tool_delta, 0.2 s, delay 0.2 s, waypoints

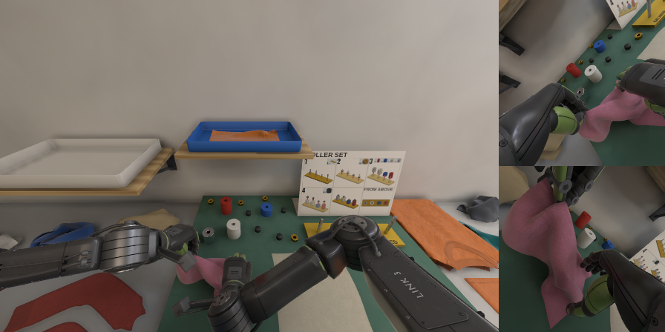R -49 568 264, 0 98 20, 0 -20 98, 74, tips 15 2 125, 21 92 125, 4 92 126, -12 92 121, -27 91 109. L -167 469 281, 0 100 2, -27 2 -96, 0, tips 15 -53 119, 22 -58 126, 4 -56 125, -12 -50 122, -28 -52 109. Base. Head 0 32. Camera 612, 0 52 85, 100 0 0

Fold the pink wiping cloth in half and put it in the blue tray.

R506498513502500498501t500500500i500500500m500501500r500500500l499503499 L500500500t506474482i497525488m500512494r500499500l500499500 B500500500 E501500
